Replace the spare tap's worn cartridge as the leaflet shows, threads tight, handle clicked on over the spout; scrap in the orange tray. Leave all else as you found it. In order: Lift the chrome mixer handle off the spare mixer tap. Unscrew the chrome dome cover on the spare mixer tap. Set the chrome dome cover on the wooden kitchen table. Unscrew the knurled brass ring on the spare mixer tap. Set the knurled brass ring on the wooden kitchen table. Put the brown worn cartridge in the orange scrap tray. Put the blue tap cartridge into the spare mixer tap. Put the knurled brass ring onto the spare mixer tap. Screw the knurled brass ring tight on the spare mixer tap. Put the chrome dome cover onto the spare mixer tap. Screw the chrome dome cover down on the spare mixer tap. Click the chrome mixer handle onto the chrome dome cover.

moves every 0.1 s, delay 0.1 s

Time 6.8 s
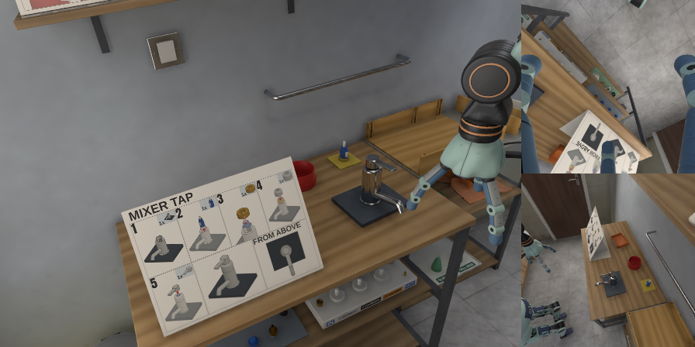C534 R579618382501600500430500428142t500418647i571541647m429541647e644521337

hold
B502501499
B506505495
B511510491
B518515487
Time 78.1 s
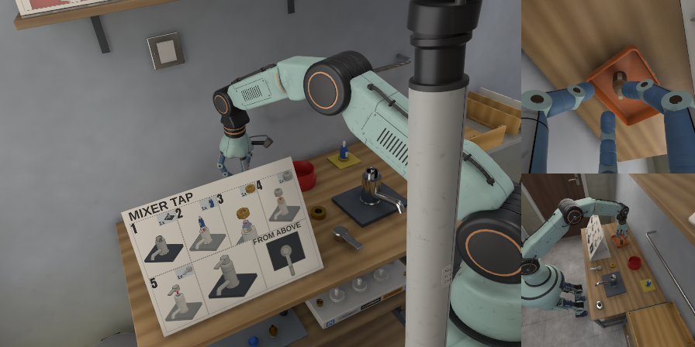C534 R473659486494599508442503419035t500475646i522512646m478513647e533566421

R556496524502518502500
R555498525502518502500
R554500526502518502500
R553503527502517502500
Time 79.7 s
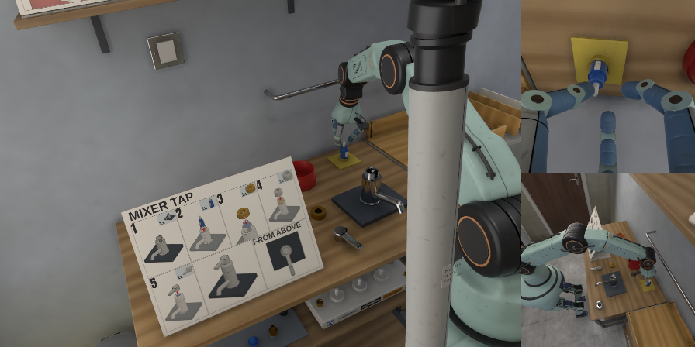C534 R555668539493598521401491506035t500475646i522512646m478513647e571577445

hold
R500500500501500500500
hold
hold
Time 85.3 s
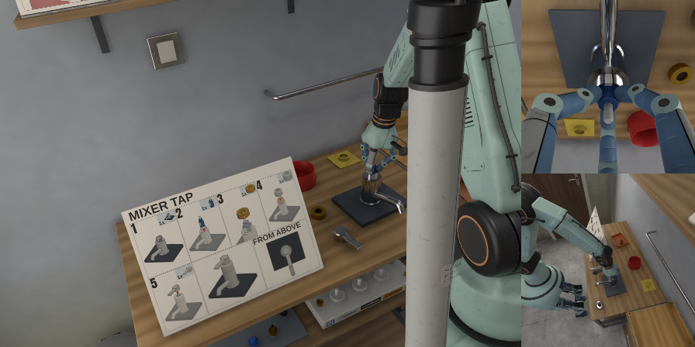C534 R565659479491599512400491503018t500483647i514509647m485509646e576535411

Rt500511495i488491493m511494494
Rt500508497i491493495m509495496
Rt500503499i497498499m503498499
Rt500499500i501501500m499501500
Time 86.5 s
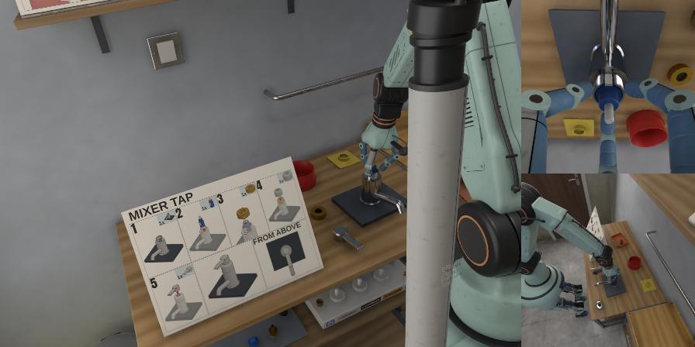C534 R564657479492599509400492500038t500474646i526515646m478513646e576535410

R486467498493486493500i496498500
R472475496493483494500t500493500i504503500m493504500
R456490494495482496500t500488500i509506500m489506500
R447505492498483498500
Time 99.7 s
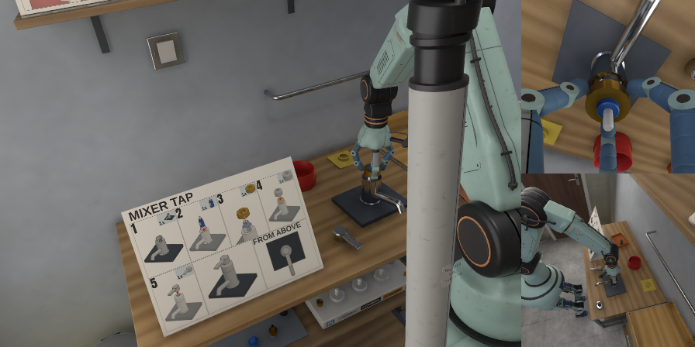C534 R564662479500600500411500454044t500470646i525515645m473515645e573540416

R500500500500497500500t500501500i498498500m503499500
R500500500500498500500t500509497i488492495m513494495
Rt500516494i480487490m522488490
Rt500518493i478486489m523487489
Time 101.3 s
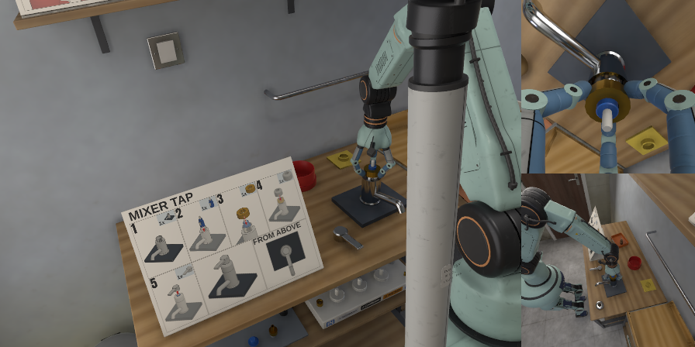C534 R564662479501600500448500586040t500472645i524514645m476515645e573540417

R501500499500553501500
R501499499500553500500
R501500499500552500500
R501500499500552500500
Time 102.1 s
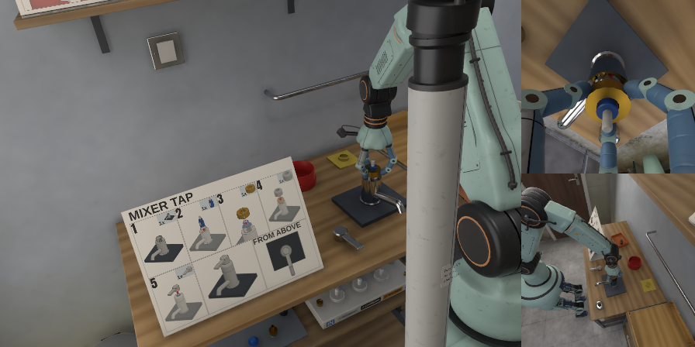C534 R564662479500600500588500548040t500471646i524513645m476515645e573540417

R500500499500552500500
R500500499500552500500
R500499499500553500500
R500500499500553500500
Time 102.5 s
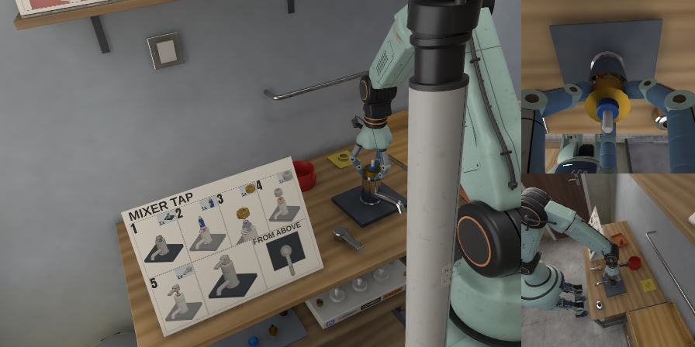C534 R564662479500600500596500471040t500471646i524514645m475514645e573540417

R500500499500554500500
R500499499500553500500
R500500499500549500500
R500500499500531500500
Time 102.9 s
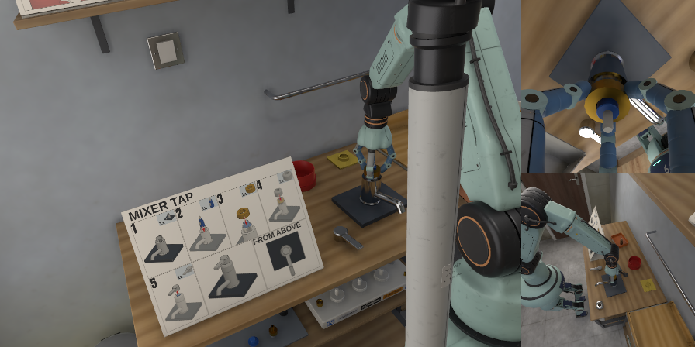C534 R564662479500600500546500411040t500471646i524513645m475514645e573540417

hold
hold
R499499500500500500500
hold
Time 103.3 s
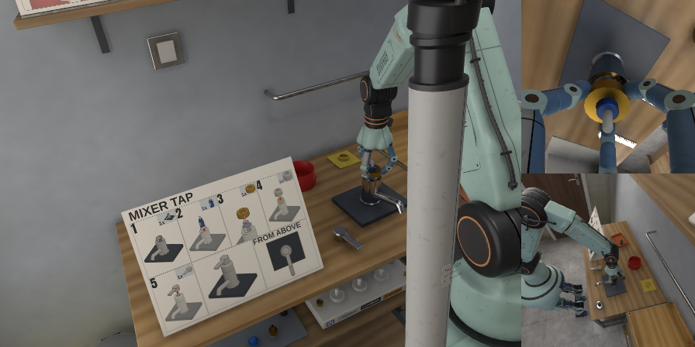C534 R564662479500600500538500408040t500471646i524513645m475514645e573540417

Rt500513495i483493493m516489493
R499500499500499500500t500504499i494497498m505496498
R500500499500498500500t500499500i501500500m499500500
R500500500500497500500t500497500i503501500m497502500
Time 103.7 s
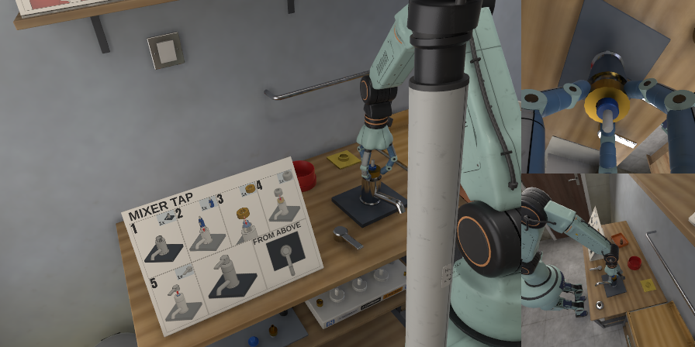C534 R564662479500600500539500408043t500469646i525514646m474514646e573540417

R499500500500494500500t500497500i503502500m497502500
R499500500500477500500
R500500500500458500500
R500500500500450500500
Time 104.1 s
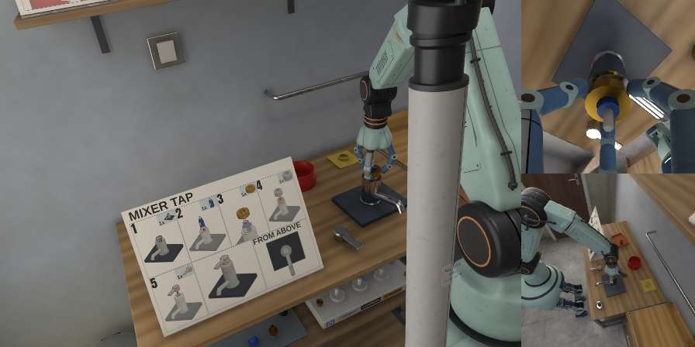C534 R564662479500600500569500428049t500467646i528516646m471516646e573540417

R500500500500449500500t500499500i502501500m499501500
R500500500500448500500
R500500500500447500500t500499500
R501500500500448500500i502501501m499501501
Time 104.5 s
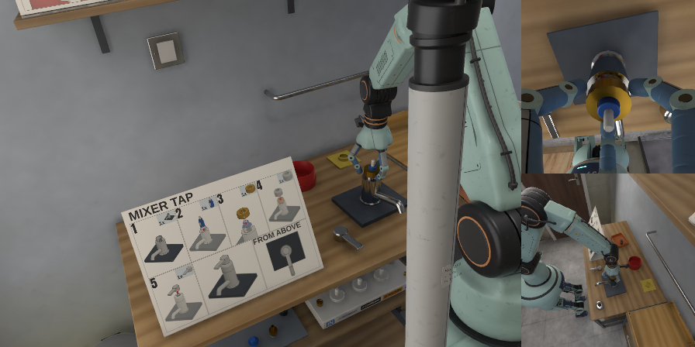C534 R564662479500600500600500498052t500466646i529516646m471517646e573540417

R501500500500448500500t500499501m499501501
R500500500500447500500
R499500500500447500500t500499500
R500500500500449500500
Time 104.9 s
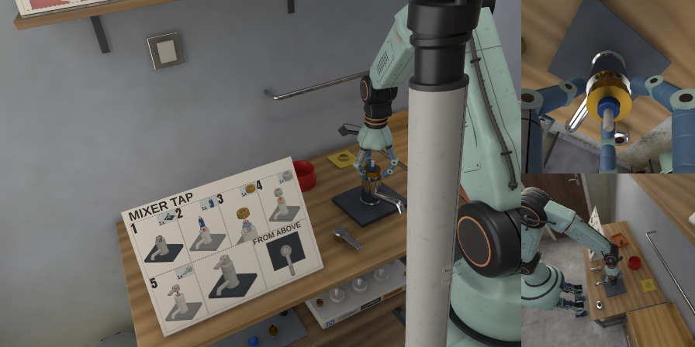C534 R564662479500600500572500570054t500465647i531517647m470518647e573540416

R500500500500448500500
R500500500500447500500
R500500501500448500500
R500500501500448499500
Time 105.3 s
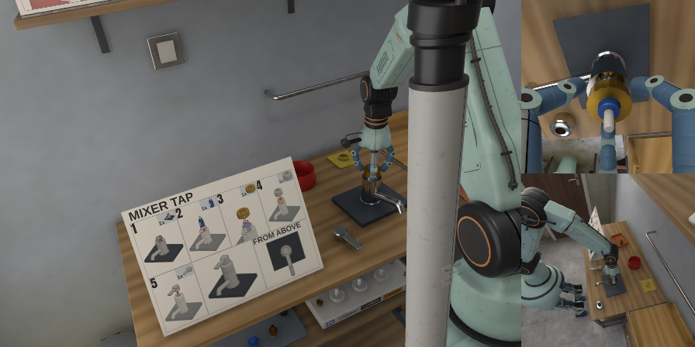C534 R564662479500600500501500600055t500465646i531517647m470518647e573540417

R500500500500448499500
R500500500500448500500
R500500500500448500500
R500500500500447500500
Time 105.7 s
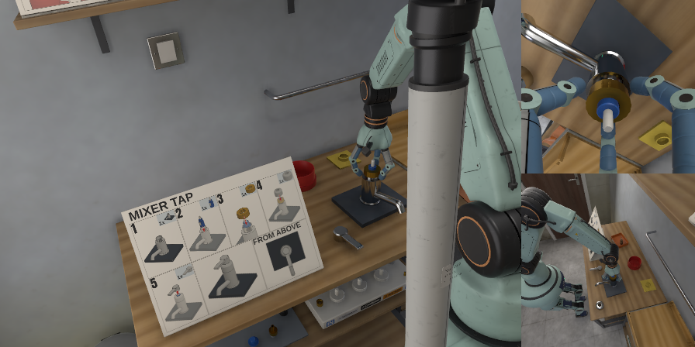C534 R564662479500600500429500570055t500465646i531517647m470518647e573540417

R500500500500449500500
R500500500500449500500
R500500500500447499500t500505500i495498500m504497500
R500500500500447499500t500509500
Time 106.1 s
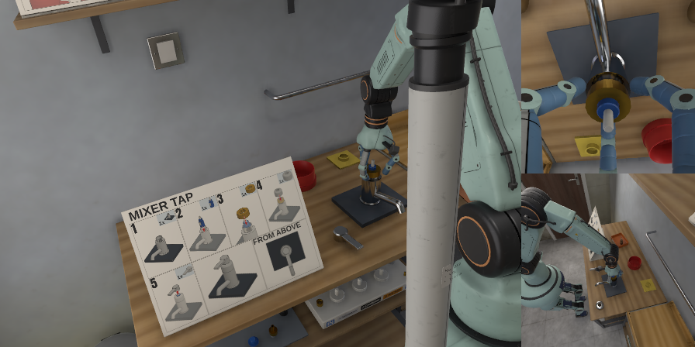C534 R564662479500600500400500499053t500465646i530517647m470517647e573540417

R500500500500452500500t500504500i495498500m504497500
R500500500500468500500t500504500i495497500m505498500
R500500500500487500500t500501500i499499500m501500500
R500500500500496500500t500509497i491494496m510495496
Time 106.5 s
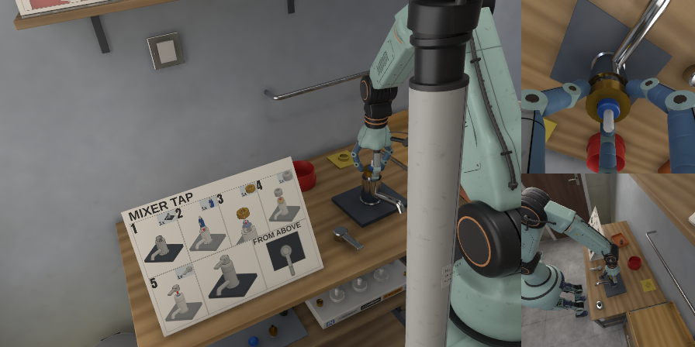C534 R564662479500600500412500452044t500470647i525515647m473515647e573540417

R500500500500498500500t500516494i482489491m519490491
Rt500521491i476485487m525486487
Rm524487488
Rt500519492i478485488
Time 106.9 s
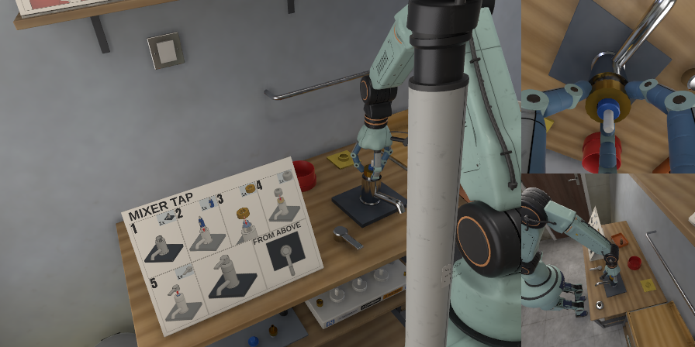C534 R564662479500600500413500451041t500472646i524515646m475514646e573540417

hold
R500499499500504500500
R500499499500522500500
R500499500500542500500
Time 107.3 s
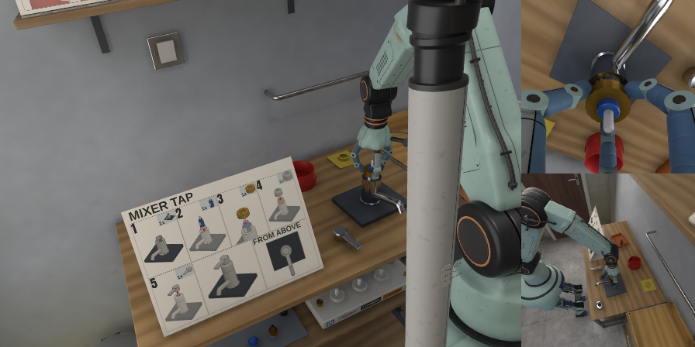C534 R564662479500600500407500463041t500472646i524515646m475514646e573540417

R500499500500552500500
R500499499500553500500
R500499499500552500500
R500499500500553501500
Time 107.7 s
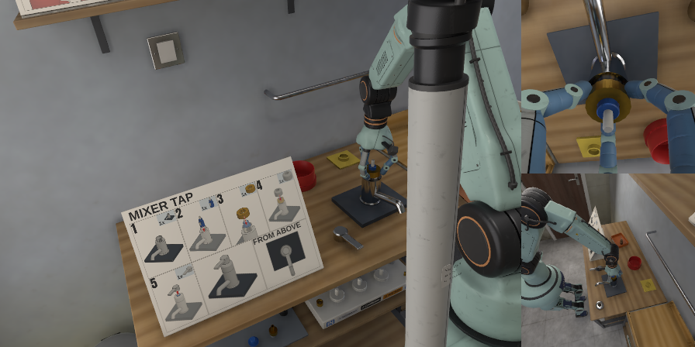C534 R564663479501600500409501541040t500472646i524514646m475514646e573540417

R500499500500553501500
R500499499500553500500i478485488m522486489
R500499499500553500500
R500499500500553500500
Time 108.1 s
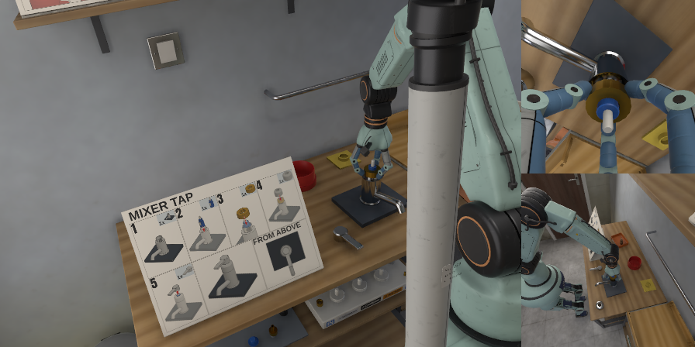C534 R564663479500600500466500594040t500472646i524514646m475514646e573540417

R500499500500553500500
R500499499501554500500
R500499499501553500500
R500499499500552501500
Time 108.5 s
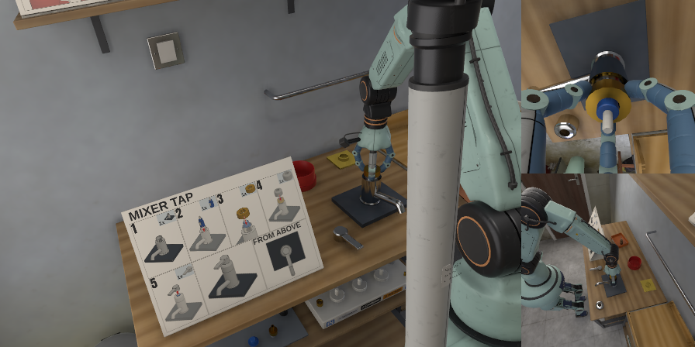C534 R564663479500600500544500590040t500472646i525514646m476514646e573540417

R500499500500554501500
R500499500500554500500
R500499499500553500500
R500499499500553500500
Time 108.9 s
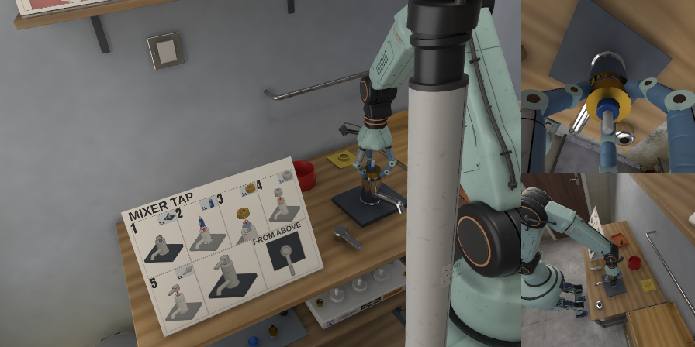C534 R564663479500600500595500530040t500472646i525514646m476514646e573540417

R500499500500554500500i477486488m520485489
R500499500500554500500
R500499500500554500500
R500499499500553500500
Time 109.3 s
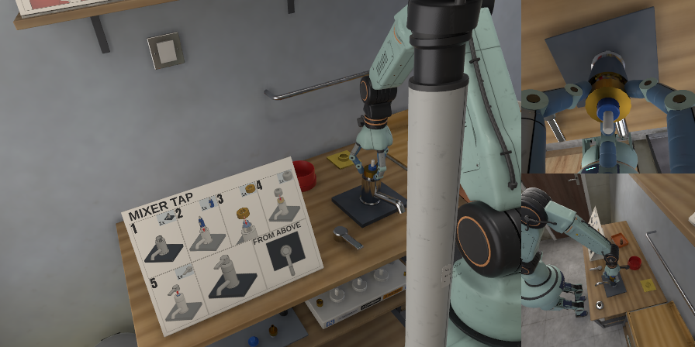C534 R564663479500600500588500452040t500472646i525514646m476514646e573540417

R500499499500553500500
R500499500500549500500
R500499500500530500500
R500499499500511500500
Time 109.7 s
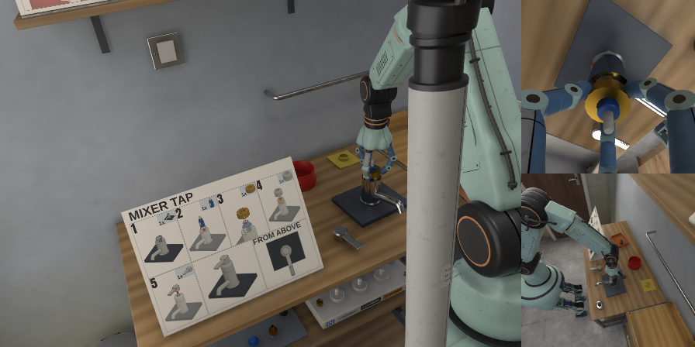C534 R564663479500600500540500408040t500472646i525514646m476513646e573540417

hold
hold
R500499500500498500500t500515495i483489492m516489493
Rt500505498i494496498m506496498
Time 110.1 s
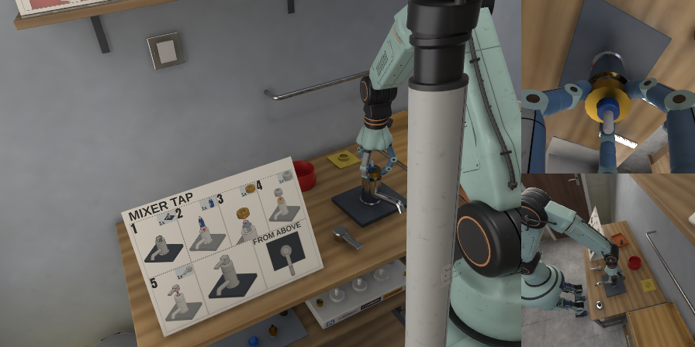C534 R564663479500600500539500408041t500471646i525514646m475513646e573540417

R500499500500498500500t500499500i501500500m499501500
R500499500500494500500t500497500i503501500m498502500
R500500500500475500500t500496500i504502500m496503500
R500500500500456500500
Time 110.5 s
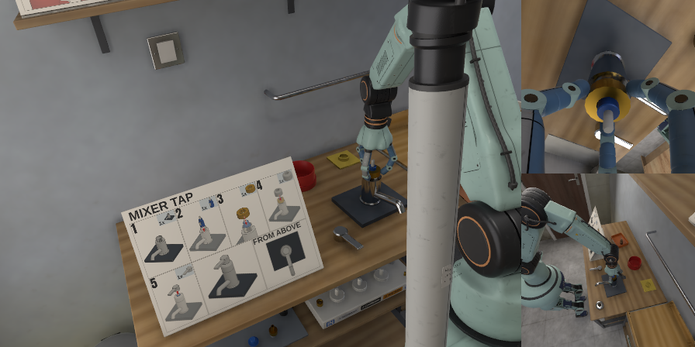C534 R564663479500600500555500416047t500468646i527516646m473515646e573540417

R500500500500448500500i503501500
R500500500500446500500t500498500i502501500
R500500500500446500500m499501500
R500500500500445500500i501501500m499501500
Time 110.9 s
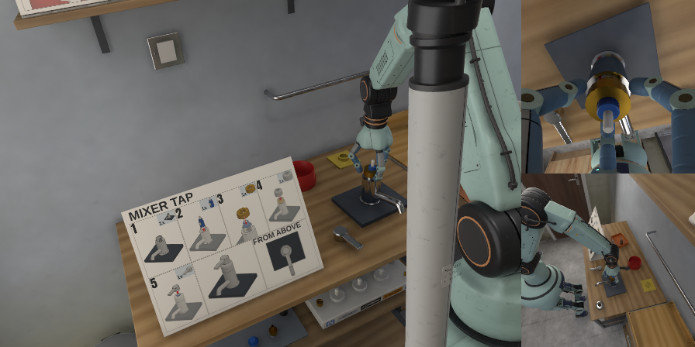C534 R564663479500600500598500481053t500465646i530517646m470517646e573540417

R500500500500445500500
R500500500500445500500
R500500500500446500500
R500500500500446500500
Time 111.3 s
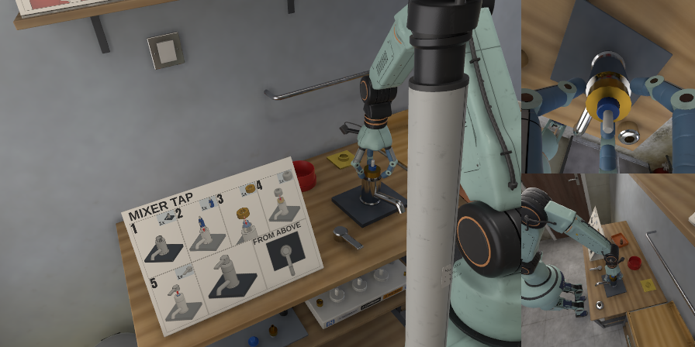C534 R564663479500600500580500560054t500465646i530517646m470517646e573540417

R500499500500445500500
R500499500500445500500
R500500500500446500500
R500500500500445500500
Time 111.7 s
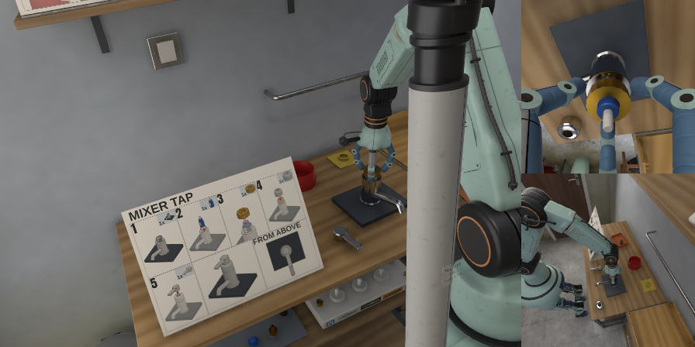C534 R564662479500600500509500600054t500465646i531517646m470517646e573540417

R500500500500445500500
R500500500500446500500
R500500500500446499500
R500500500500446499500
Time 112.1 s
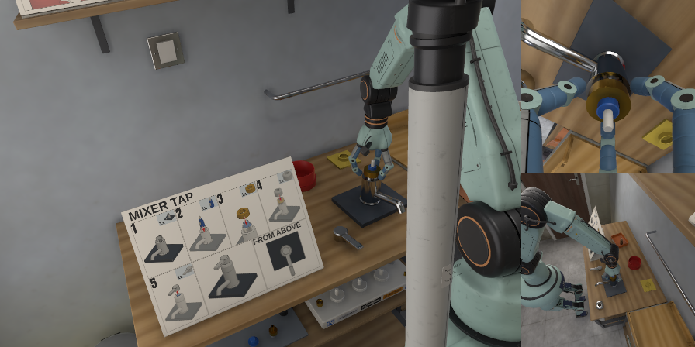C534 R564662479500600500432500573054t500465646i531517646m470517646e573540417

R500500500500446500500
R500500500500446500500
R500500500500445500500
R500500500500446500500
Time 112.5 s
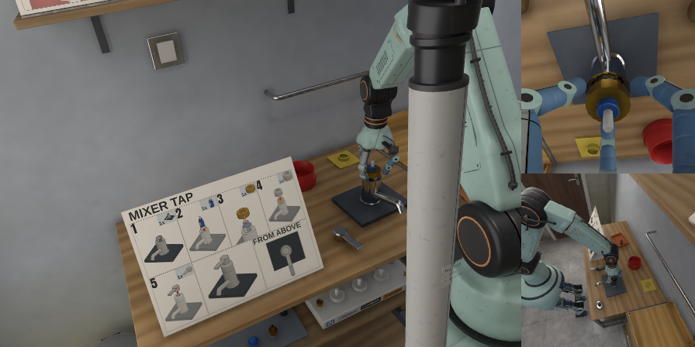C534 R564662479500600500400500500054t500465646i531517646m470517646e573540417

R500500500500446500500
R500500500500447500500
R500500500500445500500
R500500500501445499500t500505500i495497500m505498500
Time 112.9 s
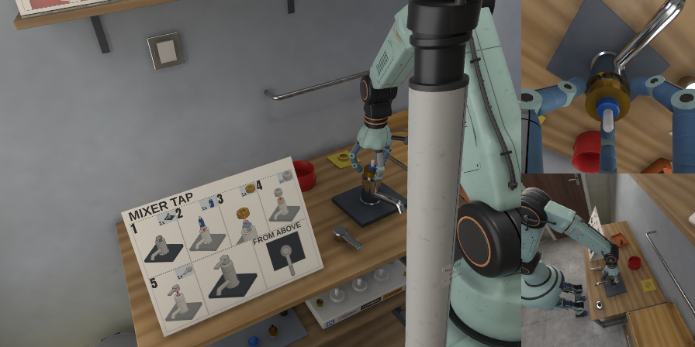C534 R564662479500600500432500427054t500465646i531517646m470517646e573540417

R500499500501445499500t500511500i490494500m510494500
R500499500500448500500t500506500i495498500m504498500
R500500500500467500500t500507498i491495497m509495497
R500501500500488500500t500517492i479487488m522488488
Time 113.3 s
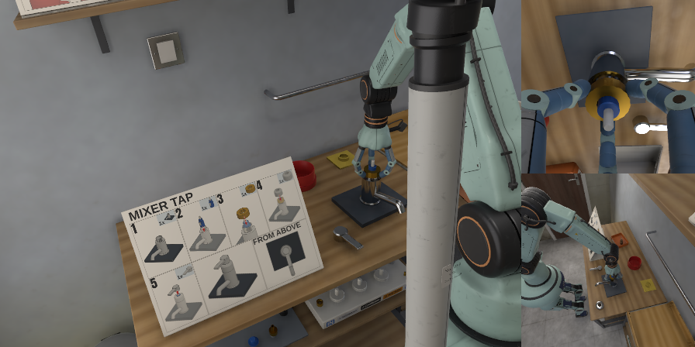C534 R564662479500600500495500400043t500470647i525515647m474515647e573540416

R500500499500496500500t500527486i468480479m534481478
R500500500500498500500t500528486i467480478m535481478
Ri468481479
R500499499t500526487m534482479
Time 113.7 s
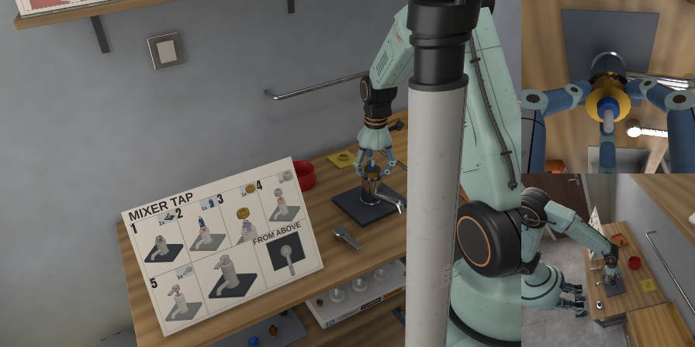C534 R564662479500600500499500400040t500472646i524514645m475513645e573540417

hold
hold
R500499499500522500500
R500499499500545500500
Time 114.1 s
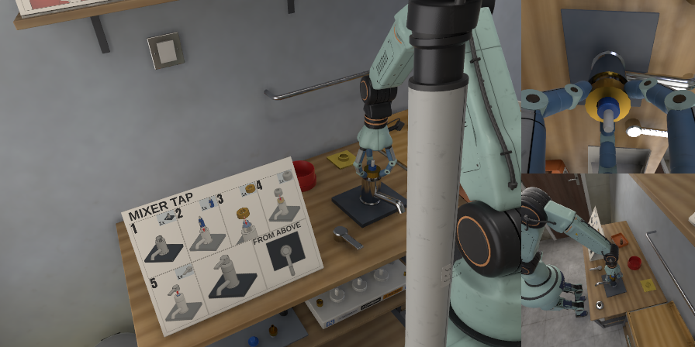C534 R564662479500600500486500401040t500472646i525513645m476514645e573540416

R500499499500553500500
R500499499500554501500
R500499499500555501500
R501499499500554500500
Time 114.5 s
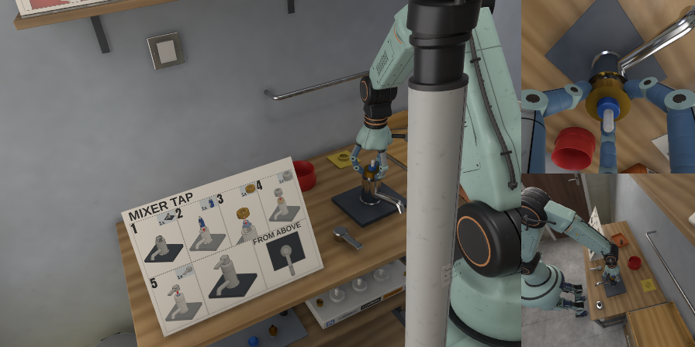C534 R564662479500600500419500442040t500472646i525513645m476514645e573540416

R500499499499554500500
R500499499500554501500
R500499499500554501500
R500499499500554500500i466483479
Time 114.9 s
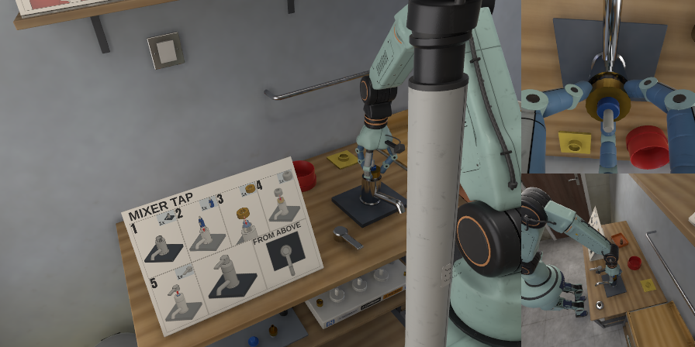C534 R564662479500600500402500520040t500472645i525513645m476514645e573540417

R500499499500554500500
R500499499500554500500
R500499500500553501500
R500499500500554501500
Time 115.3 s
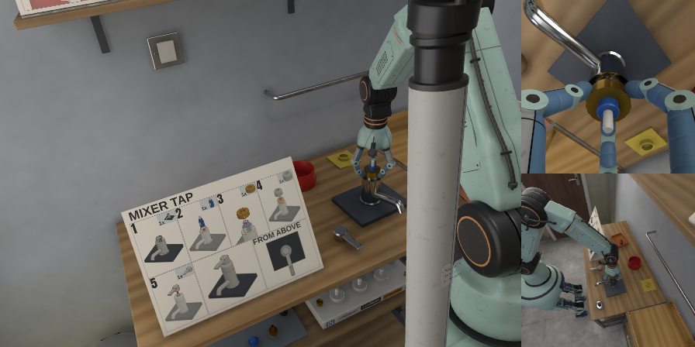C534 R564663479500600500448500585040t500473645i524514645m476514646e573540417

R500499500500553500500
R500499500500554500500
R500499500500554500500
R500499500500554500500
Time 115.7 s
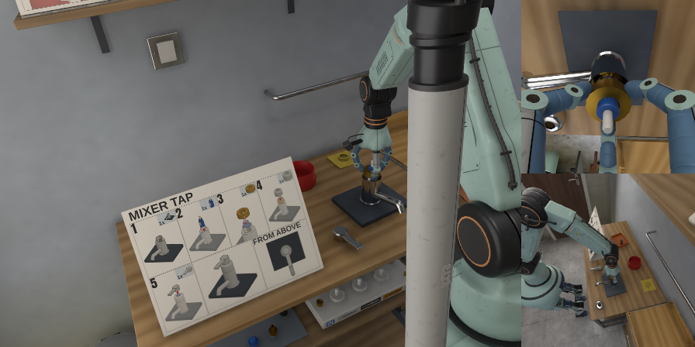C534 R564663479500600500526500596040t500473645i524514645m476514646e573540417

R500499500500553500500
R500499500501554501500
R501499499501553501500
R501499500500552500500
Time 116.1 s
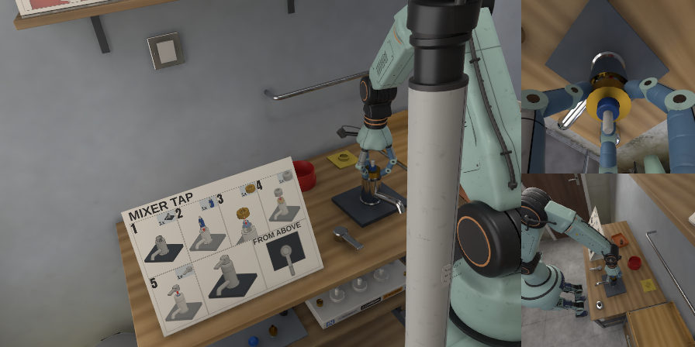C534 R564663479500600500588500548040t500473645i525513646m477515645e573540417

R500499500500542500500
R500499500500530500500
R500499500500524500500i463487478m529477479
R501499501500522500500i461490478m527475480
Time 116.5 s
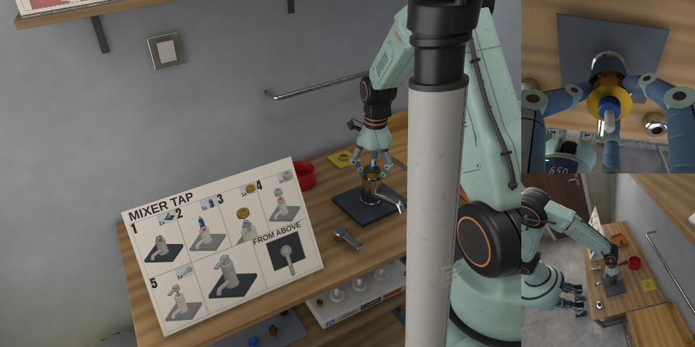C534 R564663479500600500600500499040t500473645i529508645m481519645e573540417

R501499501500514500500i459492478m525473480
Rm524471479
Ri460494479m524469479
hold
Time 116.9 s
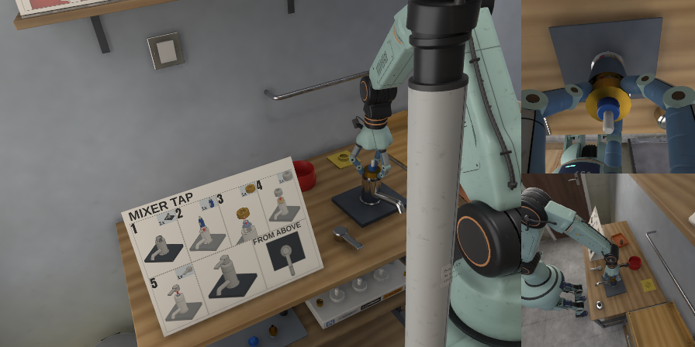C534 R564663479500600500599500488040t500472645i527508645m481520645e573540417

R500499499500502500500i460495479m523467479
R500499499500509500500
R500499499500517500500i460495479m522466478
R500499499500521500500
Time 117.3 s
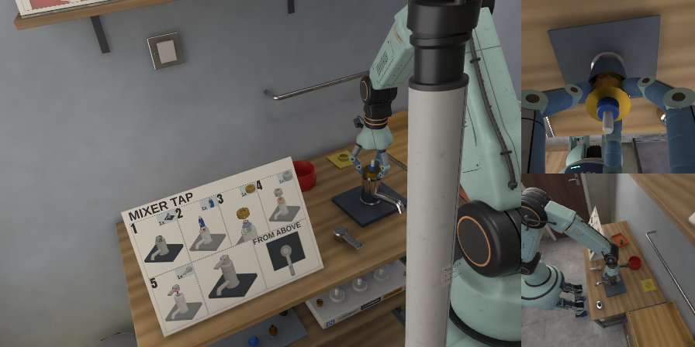C534 R564663479500600500597500477039t500472645i526510645m481520645e573540417

R500499499500520500500i461495479m522464478
R500499499500513500500
Rt501527487i461496479m521463477
hold
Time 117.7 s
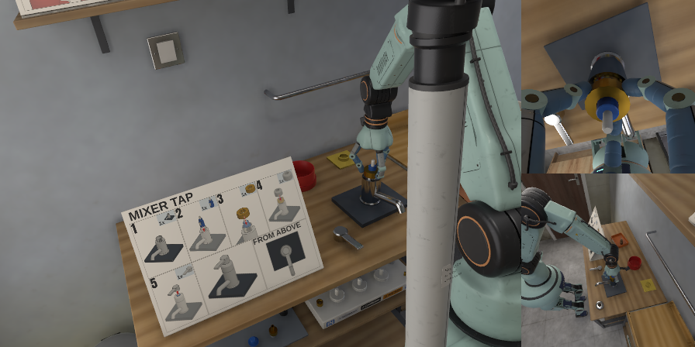C534 R564663479500600500592500460039t500472645i525510645m481520645e573540417

Rt501527487i461497479m520461477
Rt501521491i468494485m518469483
Rt500507498i490498497m508491497
Rt500499500i501500500m500501500
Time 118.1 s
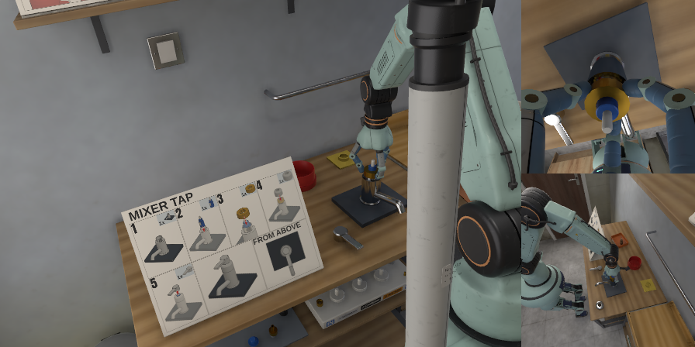C534 R564663479500600500592500460040t500471646i525511645m481520645e573540417

Rt500497500i503502500m497502500
Rt500496500i503503500m495502500
Rt500493500i505506500m489502500
Ri505507501m489499501
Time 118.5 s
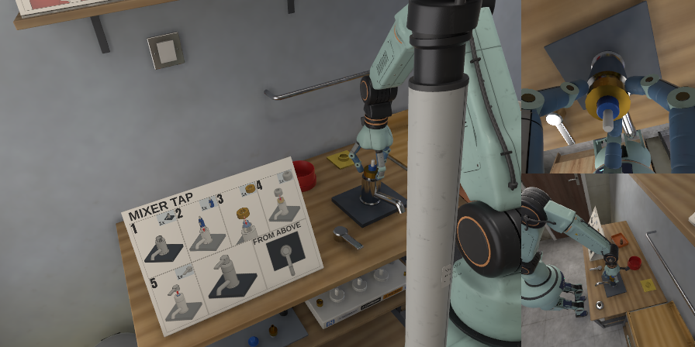C534 R564662479500600500591500459050t500466646i530513646m476522645e573540416

Rt500497501i503505501m492497501
R500498500500498500500m496497501
R500485500500486500500
R501469500500472500500m499499500
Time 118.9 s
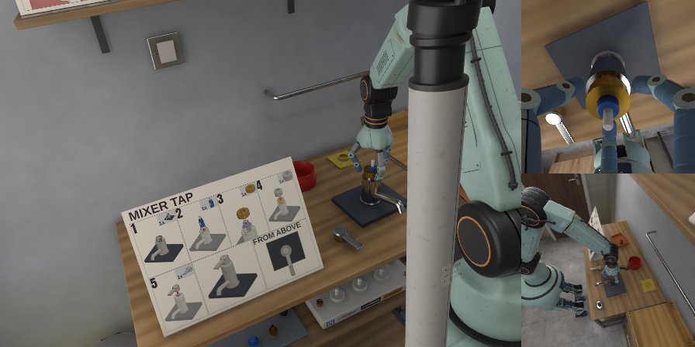C534 R564660479500600500594500467059t500463647i533518647m468520647e574538415

R504460498500460500500
R509462496500454499500t500495500i503502500m496501500
R524480491499453499500
R540498485499451499500t500496500i503502500
